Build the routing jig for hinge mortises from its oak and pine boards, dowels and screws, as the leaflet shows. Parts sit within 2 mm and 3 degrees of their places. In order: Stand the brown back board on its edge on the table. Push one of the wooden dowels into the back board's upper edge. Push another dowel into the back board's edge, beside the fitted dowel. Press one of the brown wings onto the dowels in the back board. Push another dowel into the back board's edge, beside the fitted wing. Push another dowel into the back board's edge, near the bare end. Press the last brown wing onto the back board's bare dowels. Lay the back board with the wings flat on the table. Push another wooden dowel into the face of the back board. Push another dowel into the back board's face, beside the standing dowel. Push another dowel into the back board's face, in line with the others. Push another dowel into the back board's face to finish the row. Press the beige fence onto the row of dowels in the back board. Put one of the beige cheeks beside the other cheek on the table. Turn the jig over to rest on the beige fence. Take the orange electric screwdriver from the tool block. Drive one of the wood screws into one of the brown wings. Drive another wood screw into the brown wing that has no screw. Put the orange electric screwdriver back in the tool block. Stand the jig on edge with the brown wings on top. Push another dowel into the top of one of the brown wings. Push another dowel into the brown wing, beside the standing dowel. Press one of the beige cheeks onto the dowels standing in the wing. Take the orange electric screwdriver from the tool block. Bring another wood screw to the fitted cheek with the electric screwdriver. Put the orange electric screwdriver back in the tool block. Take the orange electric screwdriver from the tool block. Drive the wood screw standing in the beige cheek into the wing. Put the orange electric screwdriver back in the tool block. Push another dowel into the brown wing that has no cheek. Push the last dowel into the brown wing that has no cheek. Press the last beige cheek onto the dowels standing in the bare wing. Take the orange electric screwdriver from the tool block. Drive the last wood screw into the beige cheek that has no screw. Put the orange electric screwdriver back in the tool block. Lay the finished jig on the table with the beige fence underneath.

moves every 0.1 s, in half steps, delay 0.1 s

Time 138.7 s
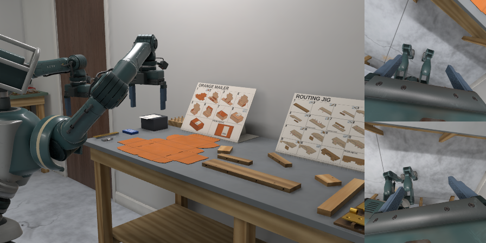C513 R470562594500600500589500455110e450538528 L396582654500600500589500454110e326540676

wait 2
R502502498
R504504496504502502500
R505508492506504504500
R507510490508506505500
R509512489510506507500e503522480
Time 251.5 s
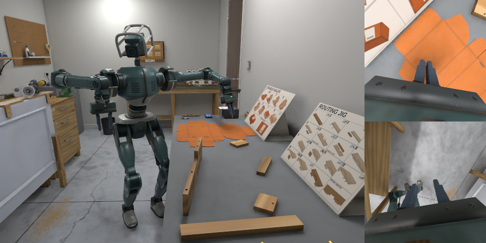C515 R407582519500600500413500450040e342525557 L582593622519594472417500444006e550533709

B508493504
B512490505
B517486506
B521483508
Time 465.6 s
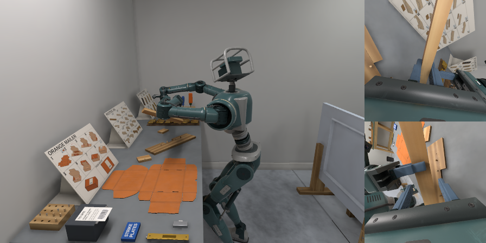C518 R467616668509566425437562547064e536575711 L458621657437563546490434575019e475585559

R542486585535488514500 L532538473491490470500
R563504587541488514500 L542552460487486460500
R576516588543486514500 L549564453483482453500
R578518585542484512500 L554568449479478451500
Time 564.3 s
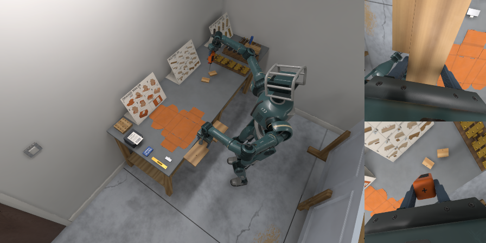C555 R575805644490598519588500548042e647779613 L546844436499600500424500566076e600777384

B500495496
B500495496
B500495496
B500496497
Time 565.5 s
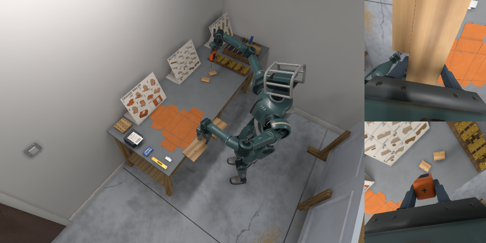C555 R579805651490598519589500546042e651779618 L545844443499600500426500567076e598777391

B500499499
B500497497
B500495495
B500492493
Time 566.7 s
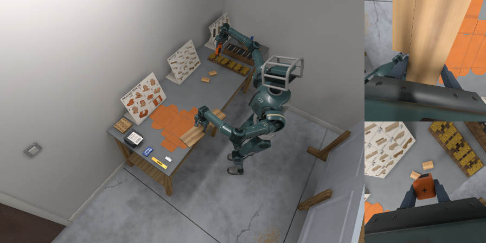C555 R595804674492598520593500538042e663779635 L543845470499600500432500574076e591777413

B500467473
B499465471
B499464470
B499462469
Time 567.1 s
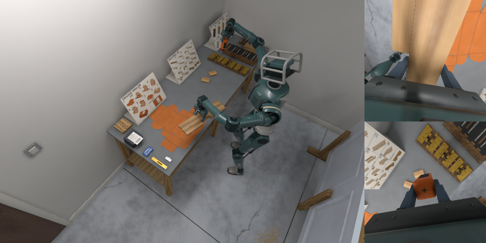C555 R613805696494598520596500529042e676779649 L543845498499600500439500579076e586777434

B500461468
B500460467
B499460466
B499460466
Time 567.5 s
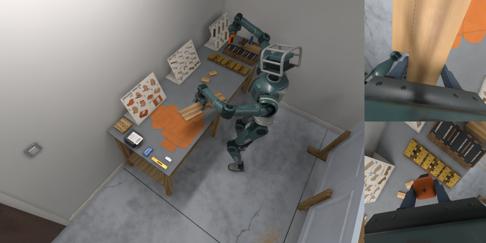C555 R635805718496598521598500520042e692779665 L545845528499600500447500585076e582777459

B499460466
B499460466
B499460467
B500461467
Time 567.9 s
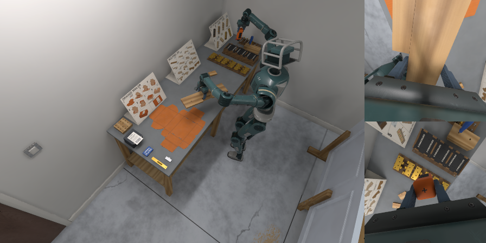C555 R659805738498598521600500510042e711779680 L551845557499600500456500590076e581777486

B500461468
B499463469
B499464470
B499466472
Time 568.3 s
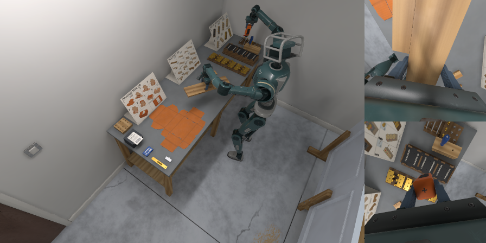C555 R684805755500598521600500500042e731779692 L559845585499600500464500593076e582777511

B500468474
B500471475
B500473476
B500475479
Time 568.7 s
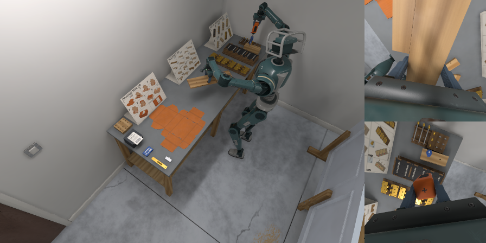C555 R705805766502598521600500493042e747779700 L568845607499600500472500596076e585777532

B500478482
B500480484
B500484486
B500487489
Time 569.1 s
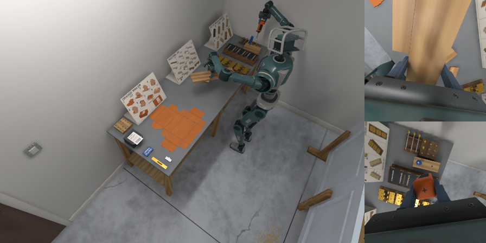C555 R720805774503598521599500488042e760779706 L575844622499600500477500597076e589777547

B500490492
B500493494
B500496496
hold
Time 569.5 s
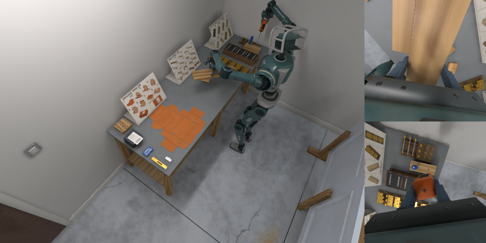C555 R727805777503598521599500485042e766779708 L578844628499600500479500598076e590777554

hold
hold
hold
hold
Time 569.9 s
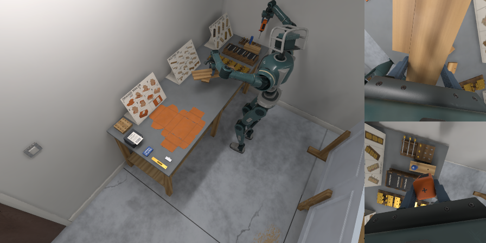C555 R727805776503598521599500485042e766779708 L578844628499600500479500598076e590777554

hold
R500502498 L500500498
R500514498e500516500 L500512498e500516500
R502532499e500534500 L500530498e500532500
R502546500e500544500 L502544500e500544500
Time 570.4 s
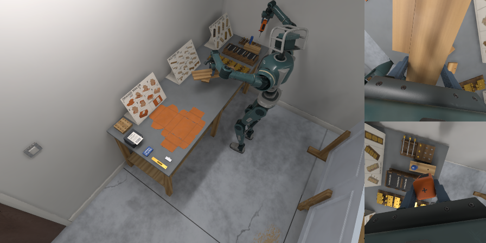C555 R727806776503598521599500485042e766780708 L578846628499600500479500598076e590778554

R500550500e502546500 L502548500e500546502
R500544498e500544500 L502542500e500544500
R500536498e498542500 L500536498e500540500
R500528498e496536501 L500526498e502536499
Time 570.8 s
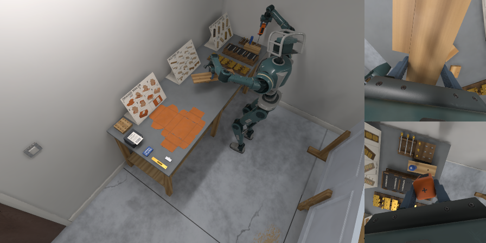C555 R727816777503598521599500485042e767790708 L578855628499600500479500598076e590788555

R500516500e496524501 L500514498e500524498
hold
hold
hold
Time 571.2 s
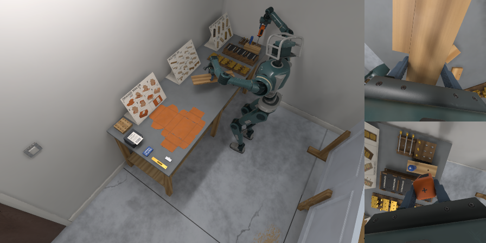C555 R727821777503598521599500485042e766795708 L578860628499600500479500598076e590793554

hold
R500498498
hold
L502500500
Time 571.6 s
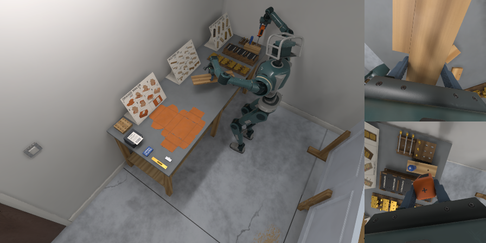C555 R727821777503598521599500485042e766795708 L578861628499600500479500598076e590793554

L500522500
L500552502
L500582502
L501596504
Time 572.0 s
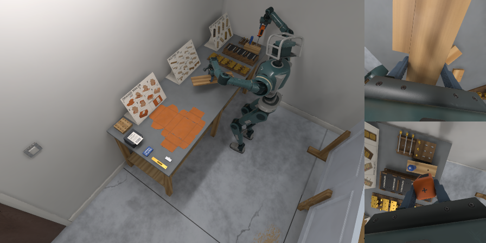C555 R727821776503598521599500485042e766795708 L578866628499600500479500598076e590796555

L501598502499498498500
L500588500
L500572500e502532519
L500550500
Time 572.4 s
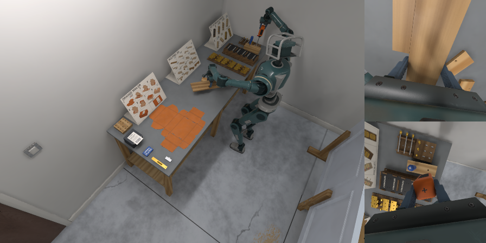C555 R727821776503598521599500485042e766795708 L578887629500600500478500598076e589806559

L502524500
L502506499
hold
hold
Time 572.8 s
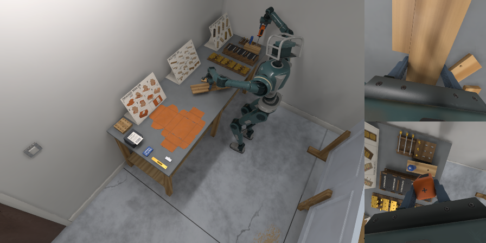C555 R727821776503598521599500485042e766795708 L578893629499600500478500598076e589809561

R483498477500498500500
R464496454500494500500
R449496432500492500500e515506496
R439496419498490500500e511502497
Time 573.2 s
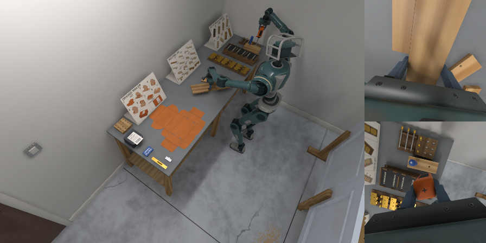C555 R723821770503598521599500488042e767796708 L578893629499600500478500598076e589809561

R433496412498490500500e507502498
R431498411500490502500e500494498
R431498411500488502500e494488501
R430496409498488500500
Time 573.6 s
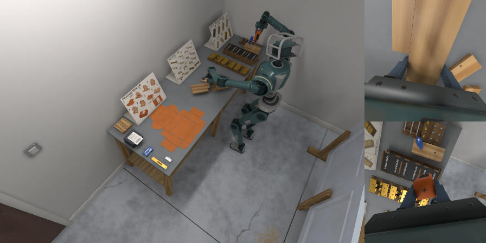C555 R709821752501598521600500495042e769797707 L578893629500600499478500598076e590808561

R430496409498490500500
R429496411500490500500
R431496411500488502500
R430496409498488501500
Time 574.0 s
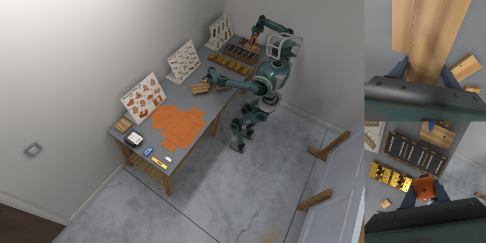C555 R695820733500598521600500503042e765793708 L578893629499600500478500598076e589808561

R430496409498490500500e455460506
R431498411500490500500e450454502
R431496411500488500500e444454501
R431496411500488502500e436456499
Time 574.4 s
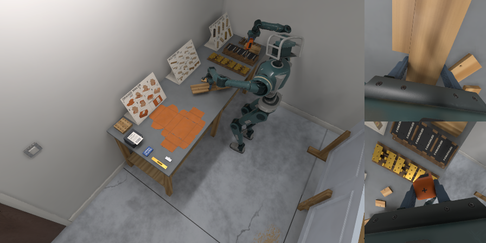C555 R681820714498598520599500511042e756785709 L578893629499600500478500598076e589808561

R429498411500490502500e431454496
R429496411500490502500e424454490
R430496409500488500500e419454484
R429496411500488500500e416458480
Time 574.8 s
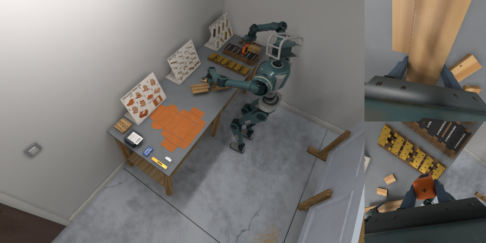C555 R667820695496598520598500519042e742776708 L578893629499600500478500598076e590808561

R431496411500490502500e414462475
R429498411500490502500e411466470
R430498409500488502500e410468464
R430496409500488500500e410472457
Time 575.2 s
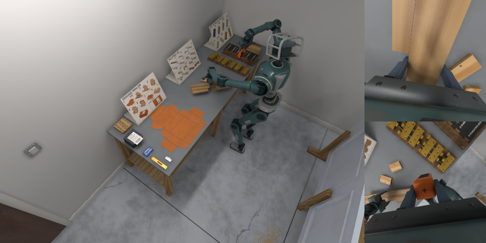C555 R653819676495598520596500526042e724768703 L578893629499600500478500598076e589808561

R430496409500490500500e411478452
R431498411500490500500e416484447
R431498411500488502500e418486441
R431496411500488502500e423490438
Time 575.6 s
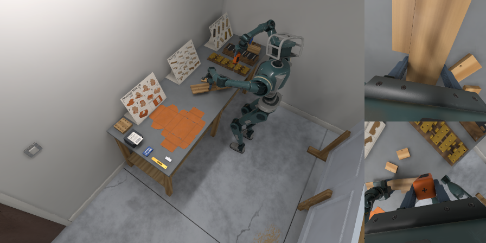C555 R639819657493598519594500534042e705763693 L578893629499600499478500598076e590808561

R433496412500490502500e423496434
R435500414500490500500e428502431
R442518426500490500500e437510439
R455536442500490502500
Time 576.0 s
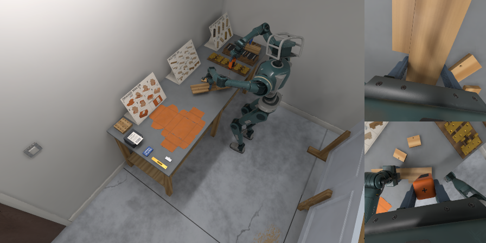C555 R625819638492598519591500541042e688762678 L578893629499600500478500598076e590808561

R473548467501492502500
R488546489
R498530500500498500500
hold
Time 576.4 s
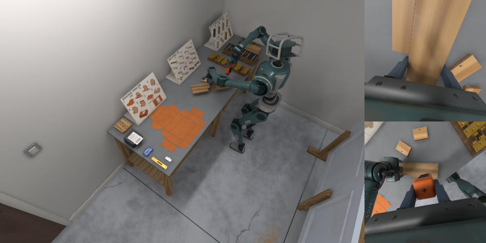C555 R620829632490598519589500545042e680766672 L578893629499600500478500598076e590808561

hold
hold
hold
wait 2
R500498502
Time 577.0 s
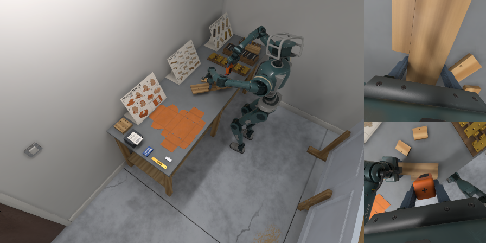C555 R620830632490598519589500545042e680766673 L578893629499600500478500598076e590808561

hold
hold
hold
R495506497
R489512493
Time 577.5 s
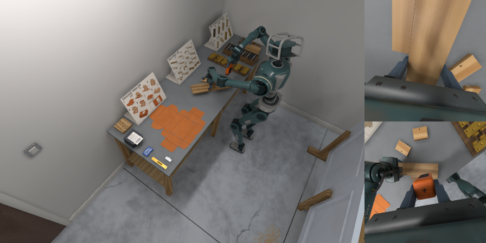C555 R620830632490598519589500545042e680766673 L578893629499600500478500598076e590808561

R491514496
R496512499
R500510502
R500508502
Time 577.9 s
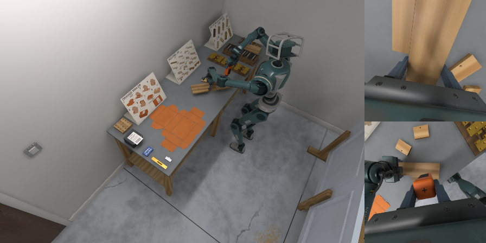C555 R619833632490598518589500545042e678768672 L578893629499600500478500598076e590808561

R500508502
R500510500
R500510500
R500510500
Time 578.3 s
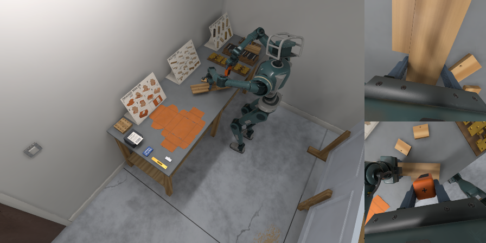C555 R618835632490598519589500545042e678769672 L578893629499600500478500598076e589808561

hold
hold
hold
R500504500
R500510500
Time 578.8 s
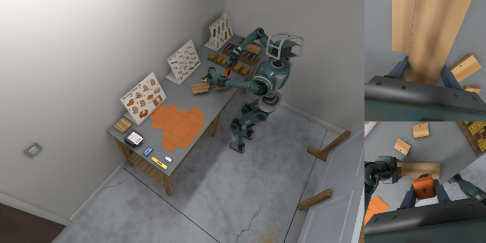C555 R618836632490598519589500545042e678770672 L578893629499600500478500598076e589808561

R500514500
R500514500
R500514500
R500518500
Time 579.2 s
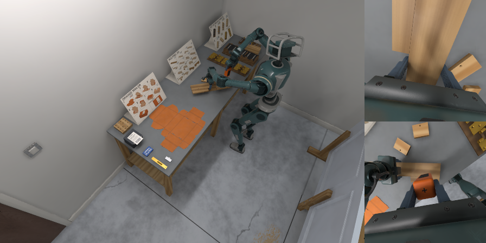C555 R618838632490598519589501545042e677770673 L578893629499600500478500598076e589808561

hold
hold
R500520500
R500520502
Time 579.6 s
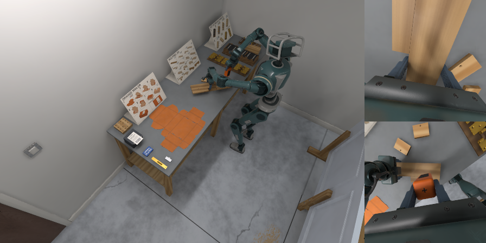C555 R618838632490598519589500546042e677770672 L578893629499600500478500598076e589808561

R500520502
R500520502
R500520502
R500522502
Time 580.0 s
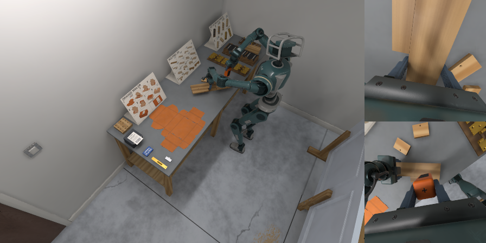C555 R619838632490598519589500546042e677771673 L578893629499600500478500598076e590809561

hold
hold
R500522502
hold
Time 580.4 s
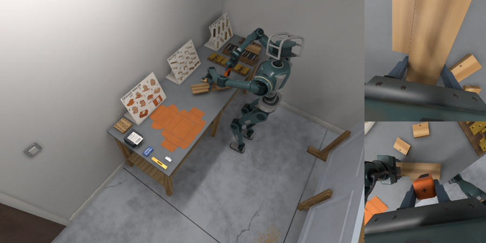C555 R619839632490598519589500546042e677771673 L578893629499600500478500598076e590809561

R500522500
hold
R500522502
R500522502
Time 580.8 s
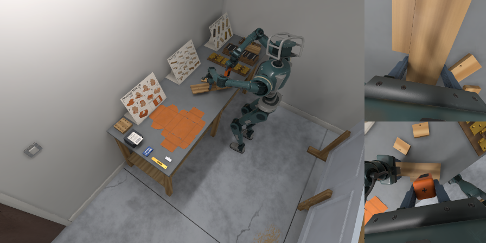C555 R619839632490598519589500546042e677771672 L578893629499600500478500598076e590809561

R500522502
hold
R500522502
R500522502
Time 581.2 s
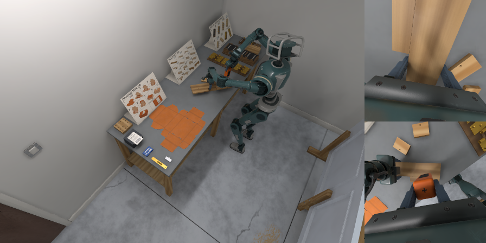C555 R619840632490598519589500546042e677771673 L578893629499600500478500598076e590809561

R500522502
R500524502
hold
hold
